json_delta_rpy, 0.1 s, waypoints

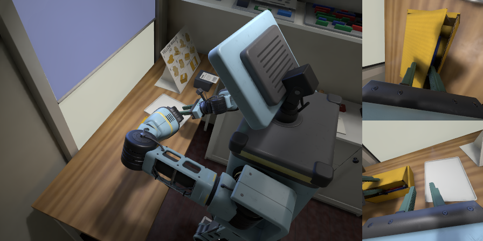R 414 -192 153, 81 8 -58, 8 -100 -2, 34. L 481 -3 107, 50 6 -86, -86 -11 -51, 32. Base. Camera 75 561 987, 28 -61 -74, -86 -50 8

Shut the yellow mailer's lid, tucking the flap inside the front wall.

{"right": {"position": {"x": 0.4, "y": -0.1, "z": -0.3}, "rotation": {"roll": 0.2, "pitch": -0.6, "yaw": -0.2}}, "left": {"position": {"x": -5.5, "y": 1.5, "z": -2.0}, "rotation": {"roll": -1.1, "pitch": 12.4, "yaw": -1.1}, "grip": 0.51}, "base": {"forward": 0.1, "left": 0.0, "turn_left": 0.0}}
